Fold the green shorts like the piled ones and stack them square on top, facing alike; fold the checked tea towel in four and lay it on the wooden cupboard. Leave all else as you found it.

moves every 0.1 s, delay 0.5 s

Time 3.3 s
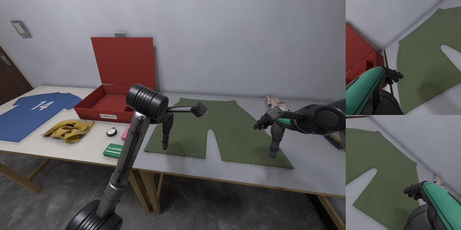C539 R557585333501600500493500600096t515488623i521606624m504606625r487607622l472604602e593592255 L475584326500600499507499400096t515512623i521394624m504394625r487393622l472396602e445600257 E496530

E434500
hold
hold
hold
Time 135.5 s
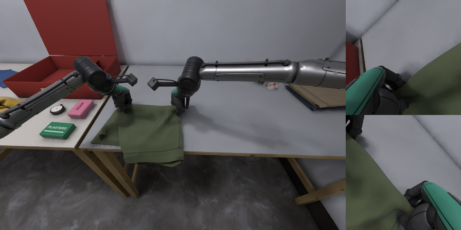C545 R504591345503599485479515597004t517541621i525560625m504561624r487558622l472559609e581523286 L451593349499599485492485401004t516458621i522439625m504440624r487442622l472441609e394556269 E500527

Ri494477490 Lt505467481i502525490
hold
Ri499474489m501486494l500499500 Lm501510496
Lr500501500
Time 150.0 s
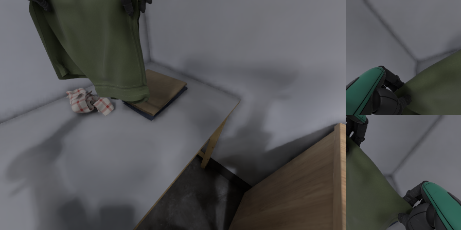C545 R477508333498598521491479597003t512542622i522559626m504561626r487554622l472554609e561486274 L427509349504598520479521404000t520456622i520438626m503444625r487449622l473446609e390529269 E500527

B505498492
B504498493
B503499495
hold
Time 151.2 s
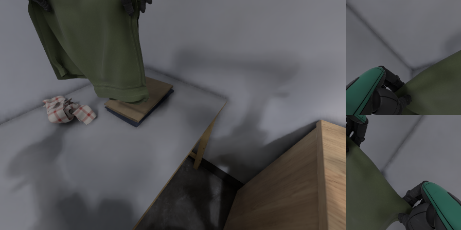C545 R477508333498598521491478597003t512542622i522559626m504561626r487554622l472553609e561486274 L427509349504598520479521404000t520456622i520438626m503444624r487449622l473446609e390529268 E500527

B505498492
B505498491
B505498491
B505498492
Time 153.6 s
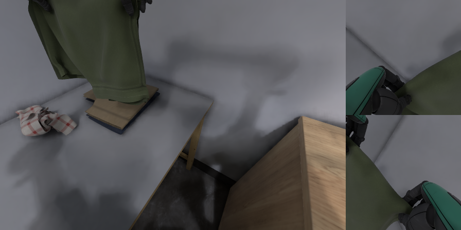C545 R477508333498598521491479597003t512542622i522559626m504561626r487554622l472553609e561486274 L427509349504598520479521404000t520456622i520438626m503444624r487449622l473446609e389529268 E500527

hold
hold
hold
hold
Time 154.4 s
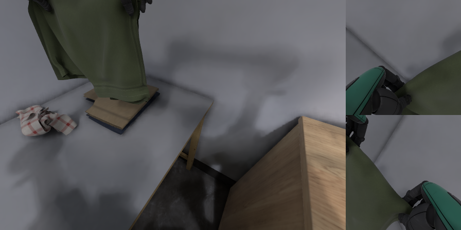C545 R477508333498598521491479597003t512542622i522559626m504561626r487554622l472553609e561486274 L427509349504598520479521404000t520456622i520438626m503444624r487449622l473446609e390529268 E500527

hold
hold
hold
hold
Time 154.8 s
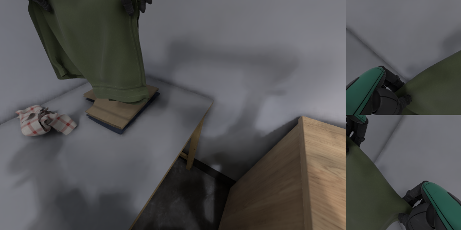C545 R477508333498598521491479597003t512542622i522559626m504561626r487554622l472553609e561486274 L427509349504598520479521404000t520456622i520438626m503444624r487449622l473446609e390529268 E500527

hold
hold
hold
hold
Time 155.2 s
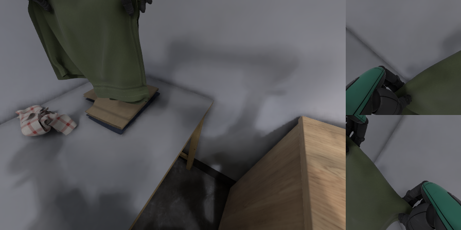C545 R477508333498598521491479597003t512542622i522559626m504561626r487554622l472553609e561486274 L427509349504598520479521404000t520456622i520438626m503444624r487449622l473446609e390529268 E500527

hold
hold
R497500498 L497500499
R493500496500501500500 L493500498500501500500
R488500495 L489500498
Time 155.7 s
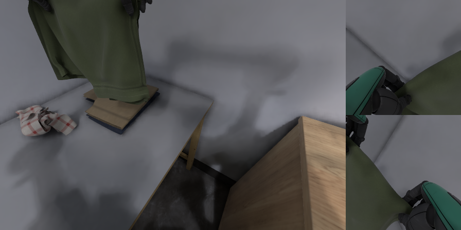C545 R477508333498598521491479597003t512542622i522559626m504561626r487554622l472553609e561486274 L427509349504598520479521404000t520456622i520438626m503444624r487449622l473446609e390529268 E500527

R485500494499502500500 L487501498500502500500
R482501492499502500500 L485502497499502500500
R481501492500502500500 L483502497499502500500
R480501492500502501500r500497499 L482501497499502500500
R480501491499502501500 L482501497499502500500
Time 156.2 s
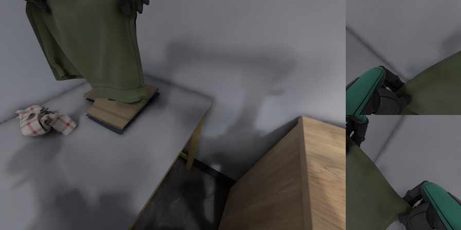C545 R474509331498598521492479597003t512542622i522559626m504561626r487554622l472553609e558485274 L423510349504598520478521405000t520456622i520438626m503444624r487449622l473446609e389530267 E500527

R480501491499502500500 L482501497499502501500
R480501491500502500500e478497494 L482502497500502501500
R480501492500502500500 L482502497500503500500
R480501492500502500500 L482501497
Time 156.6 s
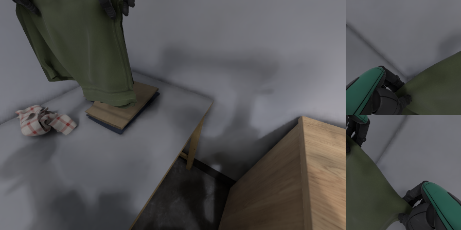C545 R466510328499598520495480598003t512542622i522559626m504561626r487554622l472553609e550485273 L417511348505598519475520405000t520456622i520438626m503444624r487449622l473446609e387530265 E500527

R480502492499503500500 L482501497499502500500
R481502491 L483501497499502500500
R482501492500502501500 L484501497499502500500
R484500493500502501500i498474488 L486501497500502501500
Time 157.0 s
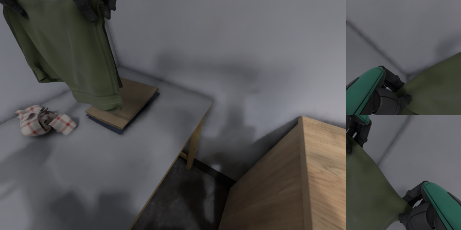C545 R458510325500598519497481598003t512542622i522559626m504561626r487554622l472553609e541485272 L410512347505598518472519406000t520456622i520438626m503444624r487449622l473446609e384531262 E500527

R487500494 L489500497
R491500495 L491500498500501500500
R495500497 L495500499
R499499499
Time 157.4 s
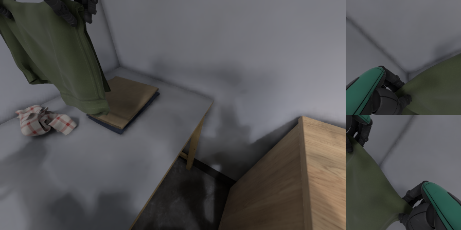C545 R450512322500598518500482598003t511542622i522559626m504561626r487554622l472553609e533486270 L403513346506598517470518406000t521456622i520438626m503444624r487449622l473446609e383531260 E500527

hold
hold
hold
hold
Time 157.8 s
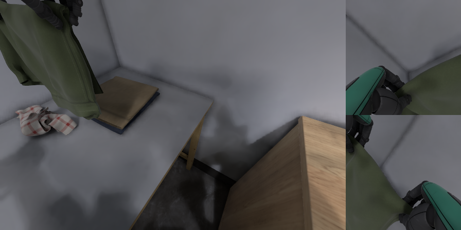C545 R446512321500598518502482598003t511542622i520559626m504561626r487554622l472553609e528487269 L399513345506598517468518407000t521456622i520438626m503444624r487449622l473446609e383531259 E500527

hold
R501500500500501500500
R501503500 L501502500
R501506501 L501506501
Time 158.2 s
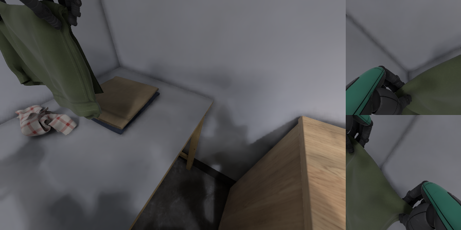C545 R446512321500598518502482598003t511542622i520559626m504561626r487554622l472553609e528487268 L399513345506598517468518407000t521456622i520438626m503444624r487449622l473446609e383531259 E500527

R501510502e502500502 L501511502
R501514502 L501514503
R502516503499500500500 L501516503
R503517504 L502516504
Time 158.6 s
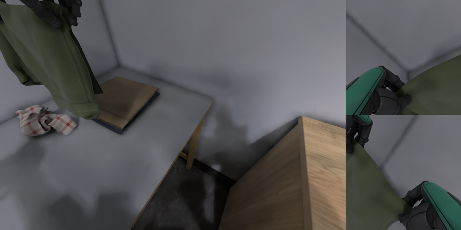C545 R446513321500598518502482598003t511542622i520559626m504561626r487554622l472553609e528487269 L399514345506598517468518407000t521456622i520438626m503444624r487449622l473446609e382531259 E500527

R503516505 L503516505
R503516505 L503516506
R504516506501501500500 L503515506
R504515507 L503515507
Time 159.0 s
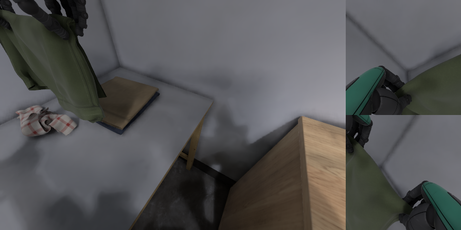C545 R447519322500599517502483599003t511542622i520559626m504561626r487554622l472553609e529488270 L399520347506598517468518407000t521456622i520438626m503444624r487449622l473446609e381534257 E500527

R504515507e504510509 L504515508500501500500
R505515508e504512510 L505514509e500503498
R506515509 L506514510501500500500
R506513510501500500500 L505513510501500500500
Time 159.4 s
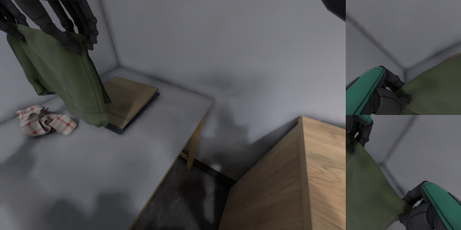C545 R448525324500598517503483598003t511542622i520559626m504561626r487554622l472553609e531490273 L400526349506598517468518407000t521456622i520438626m503444624r487449622l473446609e381537256 E500527

R507513510e506509508 L506513511
R507513511501501499500e505513509 L506513512501500499500
R508514512e505513509 L507513513
R508512514e506512508 L507512513501500500500
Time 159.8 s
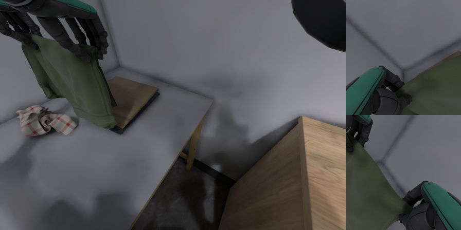C545 R450532328500598518503482598003t511542622i520559626m504561626r487554622l472553609e533494276 L402533352506598517467518407000t521456622i520438626m503444624r487449622l473446609e381538255 E500527

R508511514501500500500e508512508 L508510514
R509511514e507514509 L508511514501500500500
R508510513e505513508 L508510514
R508509513501501500500 L507508513501500500500
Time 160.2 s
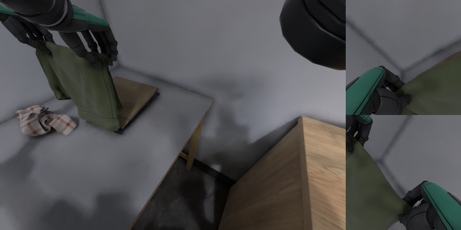C545 R452537333501598519503481598003t511542622i520559626m504561626r487554622l472553609e535499280 L405539357507598518467519408000t521456622i520438626m503444624r487449622l473446609e382541257 E500527

R506506510 L506506511
R505505508 L505504508501500500500
hold
R502500501 L501500501
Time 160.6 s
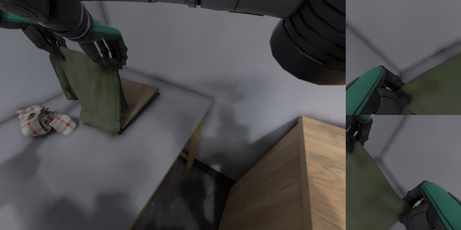C545 R456543339501598520504480598003t511542622i520559626m504561626r487554622l472553609e537504283 L408544364507598518467520408000t521456622i520438626m503444624r487449622l473446609e385542261 E500527

hold
hold
hold
hold
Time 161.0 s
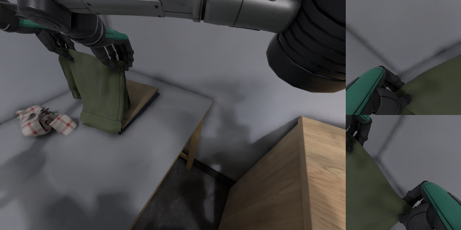C545 R457545342501598520504480598003t511542622i520559626m504561626r487554622l472553609e539506284 L410546367507598519466520408000t521456622i520438626m503444624r487449622l473446609e386543263 E500527

hold
hold
hold
hold
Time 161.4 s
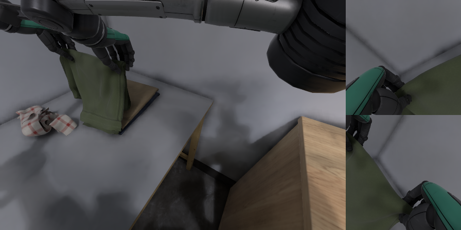C545 R458545342501598520504480598003t511542622i520559626m504561626r487554622l472553609e539506284 L410546367507598519466521408000t521456622i520438626m503444624r487449622l473446609e386543263 E500527

hold
R501500502 L501500502
R503501504 L502501505
R504503507 L504503507
R505504509501500500500e503507504 L505504509501500500500
R506505510e504512505 L506504510
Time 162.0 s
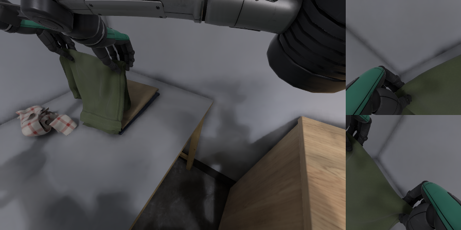C545 R458545342501598520504480598003t511542622i520559626m504561626r487554622l472553609e539506284 L410546367507598519466521408000t521456622i520438626m503444624r487449622l473446609e386543263 E500527

R507506511 L506505511
R507505512501501500500 L506504512
R507507510 L506507511501500500500
R506507510 L506507511
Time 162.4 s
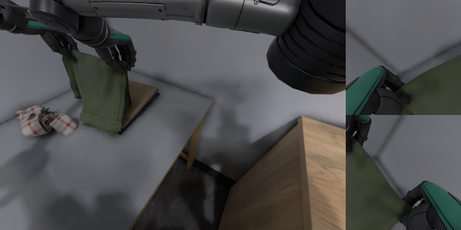C545 R459546345501598521504479598003t511542622i520559626m504561626r487554622l472553609e539507285 L411547370507598520466521408000t521456622i520438626m503444624r487449622l473446609e388544265 E500527

R506507511501500500500 L506507511501500499500
R506507511 L506507511
R507506511501501501500 L506506510
R507507510 L506507510501500500500
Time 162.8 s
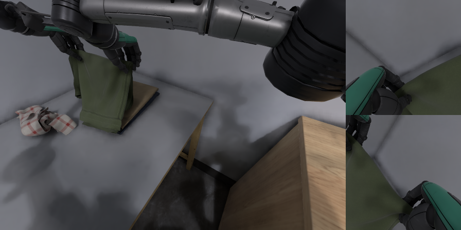C545 R461549350502598521505478598003t511542622i520559626m504561626r487554622l472553609e541511287 L414550374507598520466521408000t521456622i520438626m503444624r487449622l473446609e391544269 E500527

R506508510 L506507511
R505508510501500500500e500512504 L505508511501500500500
R506508510e501512504 L506508510
R506509509501501500500e501511503 L505508509501500500500
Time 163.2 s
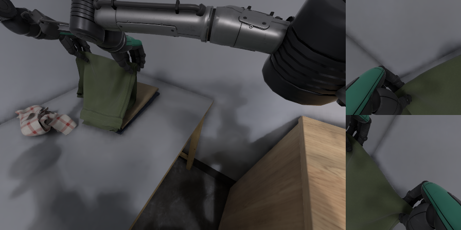C545 R464552355501597522506478597003t511542622i520559626m504561626r487554622l472553609e542513287 L417553379508597521466522409000t521456622i520438626m503444624r487449622l473446609e394545271 E500527

R506509509 L506508509
R505509509 L505509510501500500500
R506509510500501500500 L506509510
R506510510 L506509510501501500500
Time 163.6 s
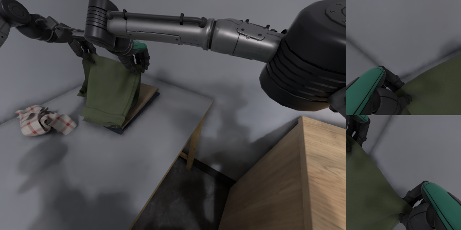C545 R466556359501597523506477597003t511542622i520559626m504561626r487554622l472553609e543517288 L419557384508597522466523409000t521456622i520438626m503444624r487449622l473446609e397546274 E500527

R506510509501501500500 L505509509
R505509508 L505509509501500499500
R505509508 L505509509
R505510509500501500500e499511501 L505510509501500500500
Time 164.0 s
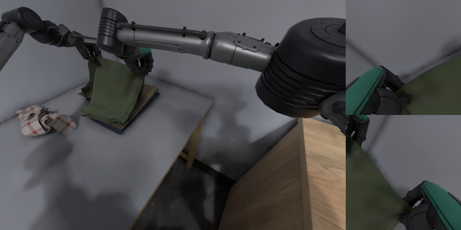C545 R468559363501597523507477597003t511542622i520559626m504561626r487554622l472553609e543520289 L421561387508597522466524409000t521456622i520438626m503444624r487449622l473446609e401546276 E500527

R505510509e499513501 L505510509501500500500
R505510509501501500500 L505510509
R505510508 L505510509501500500500
R506511508 L505510508
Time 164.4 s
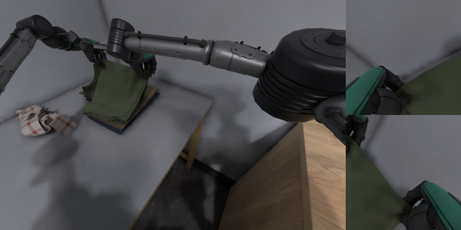C545 R470564367502597524508476597003t511542622i520559626m504561626r487554622l472553609e543523290 L423565391509597523465525410000t521456622i520438626m503444624r487449622l473446609e404547279 E500527

R506510508 L505510508501500500500
R505510508500501500500 L505510509
R505511508 L504510509501500499500t501465478
R504511508 L504510508
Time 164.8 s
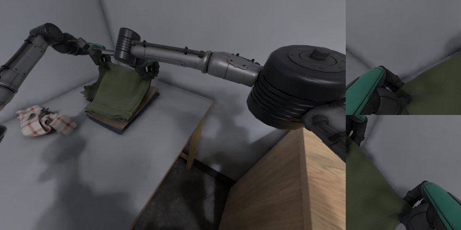C545 R472569371502597524509476597003t511542622i520559626m504561626r487554622l472553609e543527290 L425570395509597524465526410000t521456622i520438626m503444624r487449622l473446609e408547281 E500527

R505510508 L504511508
R504510507 L505510508501500500500
R504509506 L504509507
R504507505501501500500 L503507505
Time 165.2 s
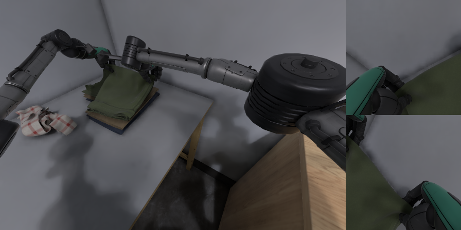C545 R474573374502597524510476597003t511542622i520559626m504561626r487554622l472553609e542530290 L427575399510596524465526410000t521456622i520438626m503444624r487449622l473446609e412547283 E500527

R503505504 L502505503
L501503502
hold
hold
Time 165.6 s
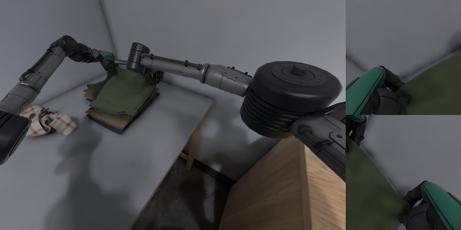C545 R476578377502597524510476597003t511542622i520559626m504561626r487554622l472553609e541533290 L429579402510596525465527411000t521456622i520438626m503444624r487449622l473446609e417546286 E500527

L500499500
hold
hold
hold
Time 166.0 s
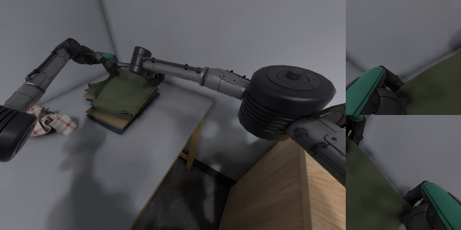C545 R476579378502597524511475596003t511542622i520559626m504561626r487554622l472553609e541534290 L429581403510596525465527411000t521456622i520438626m503444624r487449622l473446609e419546287 E500527

R499497497 L498496497
R497493494 L497492494
R495488491499499500500 L494488491500499500500
R494485489 L494485489
R493483487 L492483486500499501500
R492482485 L492482484499499501500
R492481485499499499500e501487500 L491481484
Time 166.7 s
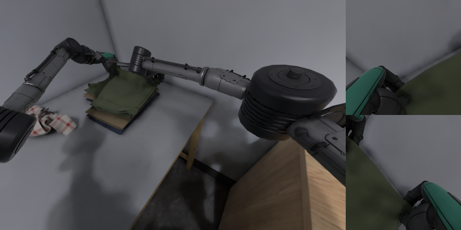C545 R476578377502597525511475596003t511542622i520559626m504561626r487554622l472553609e541533290 L429579402510596525465527411000t521456622i520438626m503444624r487449622l473446609e417547285 E500527

R492481485 L491481484e482497491
R492481484499499500500 L491481484499500500500e483496490
R491481484 L491480484499499500500e485495491
R492482484499499500500 L492481484e486497492
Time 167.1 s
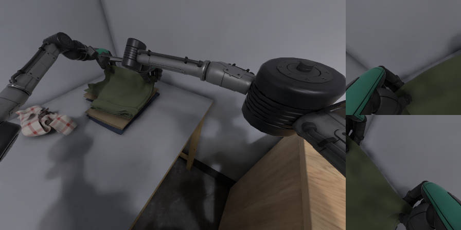C545 R473571371502597524509476597003t511542622i520559626m504561626r487554622l472553609e542530290 L426572396509596525466527410000t521456622i520438626m503444624r487449622l473446609e409549281 E500527

R492481485 L492481484499499500500
R492482484 L492481484
R492481484499499500500 L491480484499500500500
R492481483 L491480483
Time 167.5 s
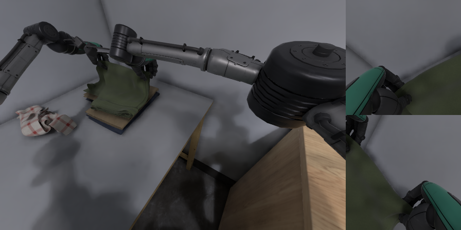C545 R469563365502597523508477597003t511542622i520559626m504561626r487554622l472553609e543525290 L422564390508597524467526409000t521456622i520438626m503444624r487449622l473446609e402548277 E500527

R492481484 L492480483499500501500
R492481484499500500500 L492482484498499501500
R492482484 L492481484
R493482484499499500500 L493481484
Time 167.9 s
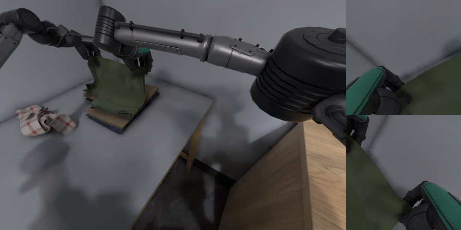C545 R466555359502598522506478597003t511542622i520559626m504561626r487554622l472553609e542521289 L419556383508597524467525409000t521456622i520438626m503444624r487449622l473446609e397546273 E500527

R492481483e497488496 L493481483499500500500
R492481483e497482494 L493482483
R492481483499500500500e496481493 L492481483499500501500
R493482483e495485494 L493482483499500501500
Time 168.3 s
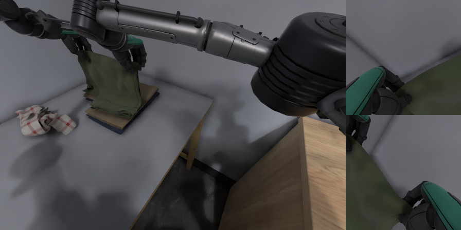C545 R463548352502598521506479598003t511542622i520559626m504561626r487554622l472553609e541517288 L415549377507597522468523408000t521456622i520438626m503444624r487449622l473446609e393544270 E500527

R493481484499499500500e495488495 L493481484
R493481483e497484493 L493482483498500500500e496496496
R493482483e496481492 L493482483e494493494
R493481483499500501500e496482491 L493482483
